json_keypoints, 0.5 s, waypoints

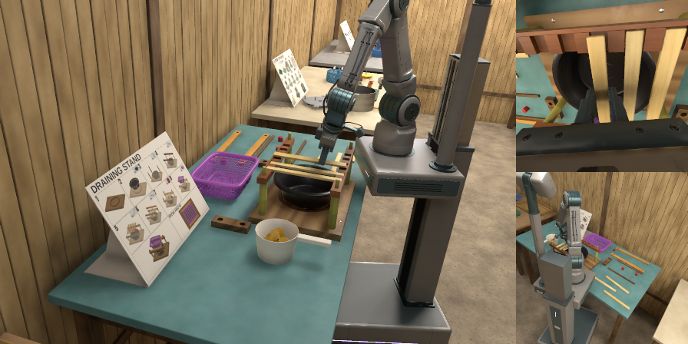R 341 191 190, 11 -24 -96, 28 94 -20, 19. Base. Camera 552 1534 771, 0 -90 -43, -100 -2 4
{"arm": {"points": [327.6, 220.6, 305.5, 335.7, 173.3, 193.9, 346.5, 209.6, 186.0]}, "base": [0.0, 0.0, 0.000]}

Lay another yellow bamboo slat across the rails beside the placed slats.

{"arm": {"points": [322.9, 207.9, 293.0, 337.8, 182.0, 176.4, 343.5, 201.1, 174.6]}}
